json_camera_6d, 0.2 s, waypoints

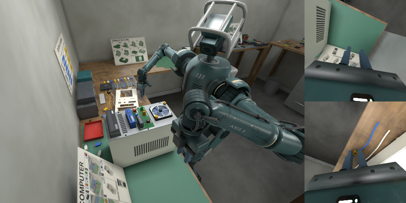R -85 -59 1303, -2 80 60, -43 53 -73, 16. L 104 174 490, -2 79 61, 49 54 -69, 27. Base. Camera 759, 2 -80 -60
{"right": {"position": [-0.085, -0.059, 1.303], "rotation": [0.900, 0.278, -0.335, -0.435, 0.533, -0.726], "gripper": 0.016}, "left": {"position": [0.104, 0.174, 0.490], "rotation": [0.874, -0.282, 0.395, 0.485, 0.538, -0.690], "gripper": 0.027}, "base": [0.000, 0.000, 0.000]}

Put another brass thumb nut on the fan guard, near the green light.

{"right": {"position": [-0.084, -0.085, 1.274], "rotation": [0.900, 0.279, -0.335, -0.436, 0.531, -0.727], "gripper": 0.008}, "left": {"position": [0.104, 0.174, 0.490], "rotation": [0.874, -0.282, 0.395, 0.485, 0.538, -0.690], "gripper": 0.027}, "base": [0.000, 0.000, 0.000]}
